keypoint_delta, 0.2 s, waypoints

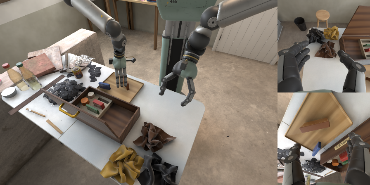R -148 609 687, -13 99 -6, 29 -2 -96, 126, tips 0 -76 145, 23 74 146, 0 74 147, -23 74 147. L 116 450 379, -41 70 -58, -82 0 57, 79, tips 0 49 145, 23 -48 146, 0 -47 147, -23 -48 146. Base. Camera 729, -3 74 67, 100 4 0

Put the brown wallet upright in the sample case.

R518512522483498494510501503t500500500i500500500m500500500r500500500 L500500500496500503504500497t500500500i500500500m500500500r500500500 B500500500
